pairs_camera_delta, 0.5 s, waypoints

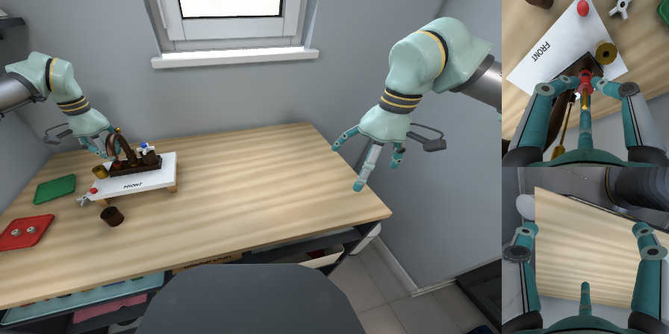R 277 -7 454, 0 73 69, -100 1 -1, 142, tips 0 -82 147, 71 41 147, -71 41 147. L -449 -41 584, 3 72 69, -99 12 -7, 20, tips 0 18 146, 15 -9 147, -16 -9 146. Base. Camera 510, 0 -72 -69

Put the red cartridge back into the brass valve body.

R: position x=+0 y=+0 z=+0 | L: position x=+0 y=+8 z=+7 rotation rx=-0.5 ry=-0.4 rz=+0.4 grip=-15 thumb thumb_x=+0 thumb_y=-9 thumb_z=-4 index index_x=-12 index_y=+7 index_z=-6 middle middle_x=+11 middle_y=+6 middle_z=-6 | base forward=+0 left=+0 turn_left=+0.0
